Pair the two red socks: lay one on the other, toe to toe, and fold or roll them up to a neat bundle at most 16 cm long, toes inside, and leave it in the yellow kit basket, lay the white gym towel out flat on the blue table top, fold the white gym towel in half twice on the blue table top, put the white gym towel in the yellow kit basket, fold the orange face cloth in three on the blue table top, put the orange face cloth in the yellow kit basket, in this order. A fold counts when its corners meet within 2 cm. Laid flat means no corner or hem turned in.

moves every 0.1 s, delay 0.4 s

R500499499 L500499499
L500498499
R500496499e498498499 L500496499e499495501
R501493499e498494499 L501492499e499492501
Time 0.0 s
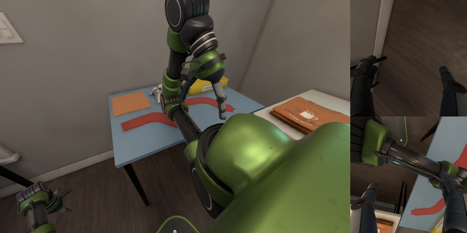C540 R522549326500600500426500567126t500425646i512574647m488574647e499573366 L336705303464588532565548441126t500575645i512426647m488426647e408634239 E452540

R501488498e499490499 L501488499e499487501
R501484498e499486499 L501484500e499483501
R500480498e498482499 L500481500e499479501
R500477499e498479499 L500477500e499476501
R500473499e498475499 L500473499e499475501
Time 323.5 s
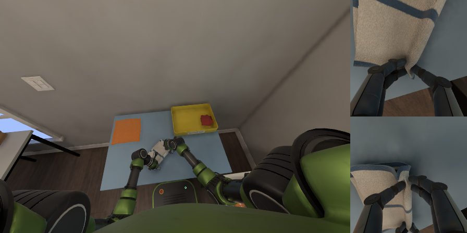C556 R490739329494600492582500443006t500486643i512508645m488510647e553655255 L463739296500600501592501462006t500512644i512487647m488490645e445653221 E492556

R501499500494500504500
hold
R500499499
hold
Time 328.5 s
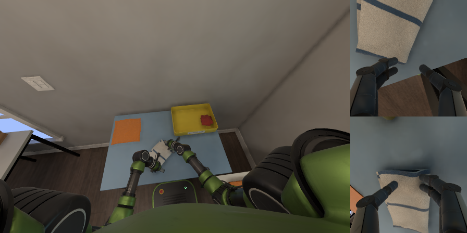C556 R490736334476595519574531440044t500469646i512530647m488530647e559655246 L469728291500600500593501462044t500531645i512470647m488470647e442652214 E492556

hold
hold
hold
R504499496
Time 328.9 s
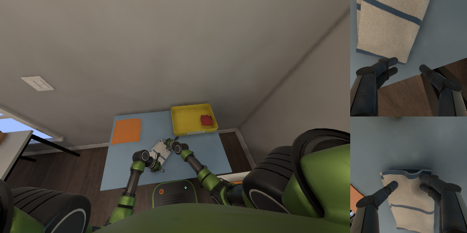C556 R486737337476595520573531439044t500469646i512530647m488530647e557655249 L469728291500600500593500462044t500531645i512470647m488470647e442652214 E492556

R507499493
R510499491500499500500
R510499491
R508500493
hold
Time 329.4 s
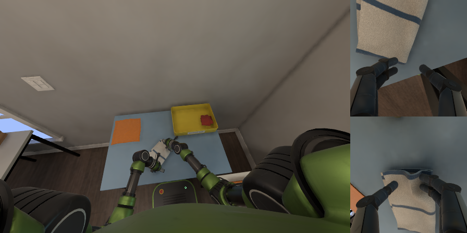C556 R486736337476595520573531439044t500469646i512530647m488530647e557655250 L469728291500600500593501462044t500531645i512470647m488470647e442652214 E492556

hold
hold
R500495500 L489500505
R500491499 L478500511500501500500
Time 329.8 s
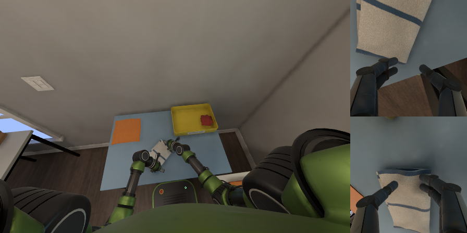C556 R489736334476595520574531440044t500469646i512530647m488530647e559655246 L469728291500600500593500462044t500531645i512470647m488470647e442652214 E492556

R499488498 L469499517
R496488495500499500500 L464499520501502501500
R484491488499496500500 L457499523501502502500
R472494479499493500500 L451499527501502503500
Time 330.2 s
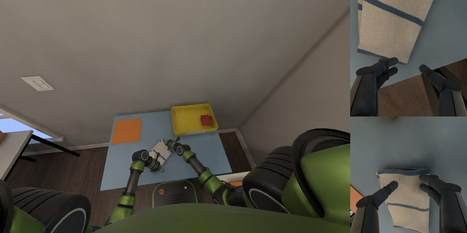C556 R489736334476595520574531440044t500469646i512530647m488530647e559655246 L467728292500600500593500462044t500531645i512470647m488470647e443652214 E492556

R463497473500491500500 L445499530500502503500
R460498470500491500500 L444499531500503502500
R465500473500492500500 L453500531500503502500
R472501478499494501500 L466500532501503502500
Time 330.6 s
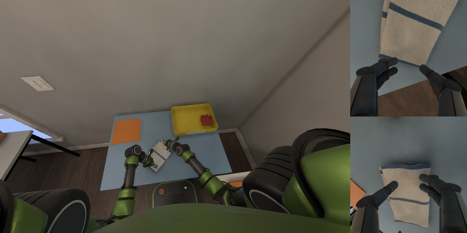C556 R485732331475595518576531443044t500469646i512530647m488530647e560654245 L452728300499600502592502460044t500531645i512470647m488470647e447654223 E492556

R484504487499496501500 L484501532501502503500
R493505493 L499501533
R499507497 L509501533501502502500
R500508499 L513501534
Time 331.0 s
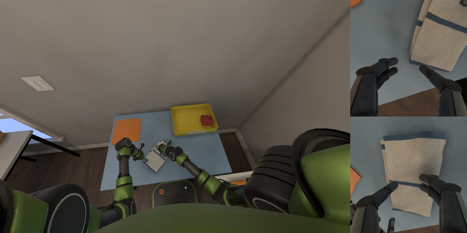C556 R474732323474595517581530449044t500469646i512530647m488530647e560655247 L437728310498600502590503457044t500531645i512470647m488470647e447655234 E492556

R500508499 L513501532501502501500
R500507499 L511501530
R500504499 L508500520501501501500
hold
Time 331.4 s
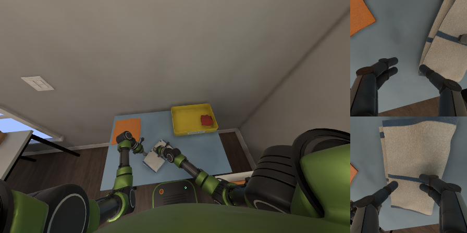C556 R471734320473595515582531451044t500469646i512530647m488530647e559655248 L435728322495600503589505455044t500531645i512470647m488470647e444655245 E492556

hold
L500499499500500500500
hold
hold
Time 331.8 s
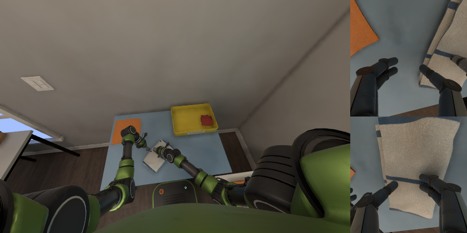C556 R471736320473595515582531451044t500469646i512530647m488530647e558655249 L439729331494600503589507454044t500531645i512470647m488470647e442653254 E492556

R505500496
R508500493501500500500
R512500490
R512500489 L501499499
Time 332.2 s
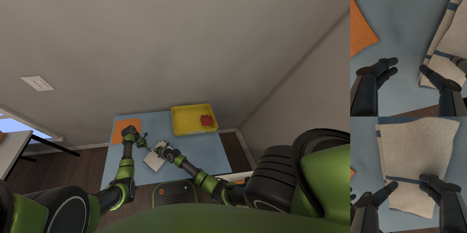C556 R471736320473595515582531451044t500469646i512530647m488530647e558655249 L439729331494600503589507454044t500531645i512470647m488470647e442653255 E492556

R512500489
R513501489
R512500490
R512500490
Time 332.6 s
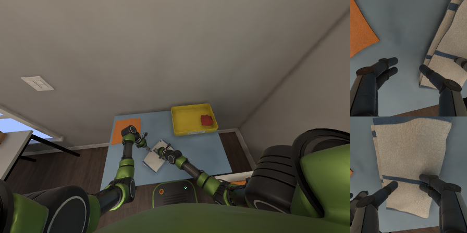C556 R473736318473595516582531451044t500469646i512530647m488530647e560655247 L439729331494600503589507454044t500531645i512470647m488470647e442653254 E492556

hold
hold
R501499498
hold
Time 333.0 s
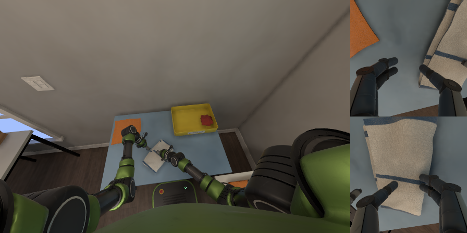C556 R478737314473595516582531451044t500469646i512530647m488530647e565654243 L439729331494600503589507454044t500531645i512470647m488470647e442653255 E492556

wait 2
R496489503t500492500i500508500m500508500 L502500494499500498500t500508500i500492500m500492500
R492480510500499498500t500490500i500510500m500510500 L504501489499500496500t500510500i500490500m500490500
R489478524496499491500 L506502481500499492500
R491484538491499483500 L507503475501499490500
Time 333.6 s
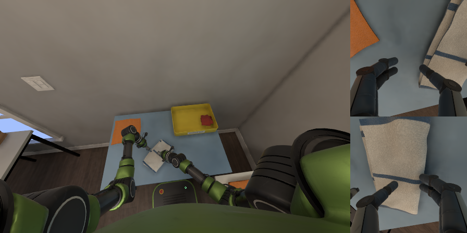C556 R479737313473595516582531451044t500469646i512530647m488530647e566654242 L439729331494600503589507454044t500531645i512470647m488470647e442653255 E492556

R494491550487500476500 L507503471502498488500
R496497555485500472500 L507502470502499487500
R496500555484499471500 L508503471502498487500
R494502552485499473500 L509504472499499488500
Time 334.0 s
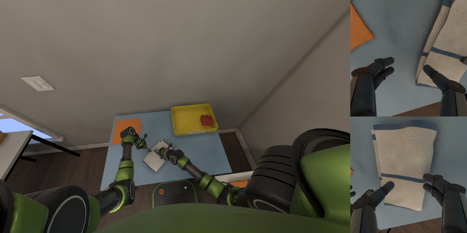C556 R476731318478597513584526452061t500460646i512539647m488539647e563654244 L440729327500600503589501454062t500540645i512461647m488461647e442654253 E492556

R491505541490499481500 L510508478492499491500
R488507528 L510509485485499494500
R491507513499500497500 L508507492486500497500
R495503505 L505503496
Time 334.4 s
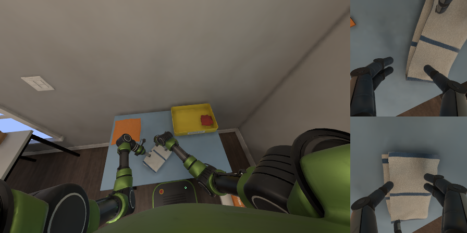C556 R475731338513599493586485452063t500459646i512540647m488540647e539651271 L444731316517598505589487456064t500541645i512460647m488460647e444655242 E492556

hold
hold
hold
hold
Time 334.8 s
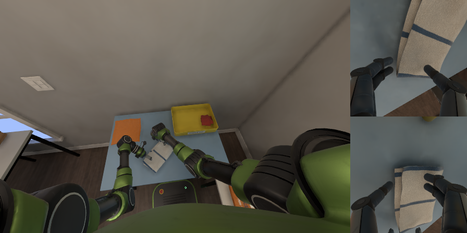C556 R473734345522597488585475453063t500459646i512540647m488540647e529646281 L447733312522597491588476459064t500541645i512460647m488460647e444654245 E492556

R501510500 L500510499
R502520500500501501500 L501519499500499500500
R504523498 L503522498
R505518497 L505517496
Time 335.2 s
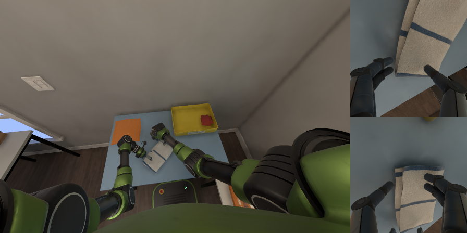C556 R472733346522597489585476453063t500459646i512540647m488540647e529646282 L447733312522597490588476459064t500541645i512460647m488460647e443654247 E492556

R507510494 L507509494500500500500
R509503492 L509503492
R510498491 L509498493
R510495492 L508494494
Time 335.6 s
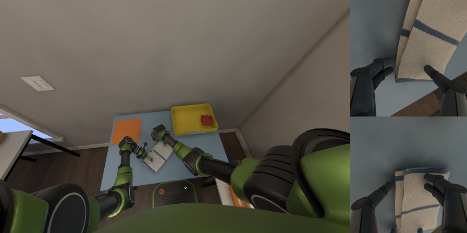C556 R473740345521597488584476452063t500459646i512540647m488540647e527645284 L447739311522597490588476460064t500541645i512460647m488460647e443654248 E492556

R509493494 L507492494
R509493494 L507492494
R510494492 L508494493
R510496491 L509496493
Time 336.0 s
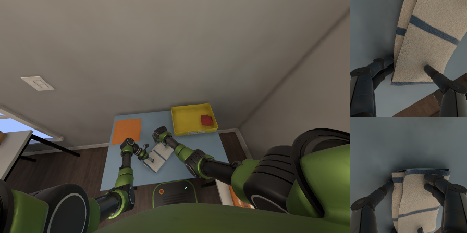C556 R475741343521597489584476452064t500459646i512540647m488540647e529646282 L450741309522597490588476460064t500541645i512460647m488460647e443654247 E492556

L507498494
hold
hold
R501499499
